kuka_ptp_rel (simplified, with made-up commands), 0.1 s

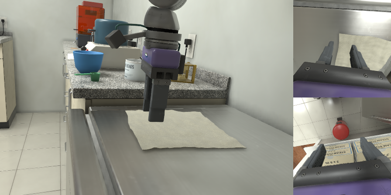R joints -36 39 -2 79 -16 74 40, 451 53 1071, 0 0 -100, 0 100 0, 94. L joints 34 18 -25 99 -5 49 28, 265 554 936, -2 0 -100, -99 14 2, 46. Torso joints 204. Camera 673 379 1082, -90 35 -26, 34 94 10

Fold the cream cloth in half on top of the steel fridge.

L: PTP_REL {A1 0.07, A2 0.01, A3 -0.01, A4 0.10, A5 0.03, A6 -0.13, A7 -0.09}
